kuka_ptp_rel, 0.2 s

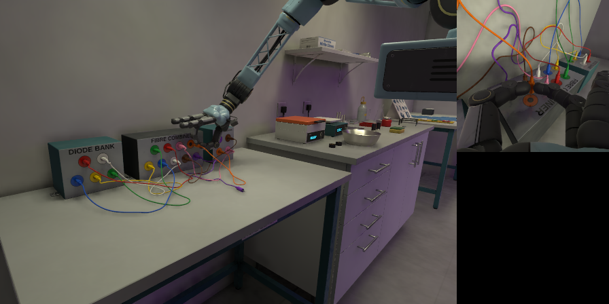R joints 34 66 29 90 -149 -34 51, 810 -2 109, 20 65 -73, 8 73 67, 4, tips 0 -17 159, 30 121 160, 0 11 160, -30 123 159. Torso joints 709. Camera 67 702 330, 62 -74 -24, -76 -65 2

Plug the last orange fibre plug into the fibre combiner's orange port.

PTP_REL {A1 -1.84, A2 -0.54, A3 -2.18, A4 -1.03, A5 2.38, A6 -1.12, A7 -1.04}
GRIP(0.0)
SET_torso({t1 -0.9})
